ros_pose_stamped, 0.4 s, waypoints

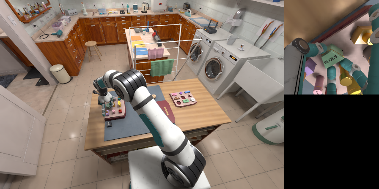R 598 359 88, 1 4 -100, 2 -100 -4, 36, tips 0 -28 146, 93 -31 143, 15 20 146, -15 20 146, -94 -30 143. Base. Camera 20 174 839, 64 -13 -76, -19 -98 0
pose: {position: {x: 0.5976, y: 0.3588, z: 0.0875}, orientation: {x: -1.000, y: -0.009, z: -0.007, w: 0.019}}
gripper: {position: 0.0359}
thumb: {thumb_x: 0.0000, thumb_y: -0.0276, thumb_z: 0.1464}
index: {index_x: 0.0930, index_y: -0.0305, index_z: 0.1434}
middle: {middle_x: 0.0149, middle_y: 0.0201, middle_z: 0.1459}
ring: {ring_x: -0.0151, ring_y: 0.0203, ring_z: 0.1458}
little: {little_x: -0.0938, little_y: -0.0300, little_z: 0.1427}
base: {forward: 0.0000, left: 0.0000, turn_left: 0.000}

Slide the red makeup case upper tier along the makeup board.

pose: {position: {x: 0.5976, y: 0.3588, z: 0.1175}, orientation: {x: -1.000, y: -0.009, z: -0.007, w: 0.019}}
gripper: {position: 0.0333}
thumb: {thumb_x: 0.0000, thumb_y: -0.0255, thumb_z: 0.1454}
index: {index_x: 0.1128, index_y: -0.0367, index_z: 0.1294}
middle: {middle_x: 0.0145, middle_y: 0.0201, middle_z: 0.1455}
ring: {ring_x: -0.0148, ring_y: 0.0208, ring_z: 0.1459}
little: {little_x: -0.1127, little_y: -0.0366, little_z: 0.1289}
base: {forward: -0.0005, left: -0.0001, turn_left: 0.000}
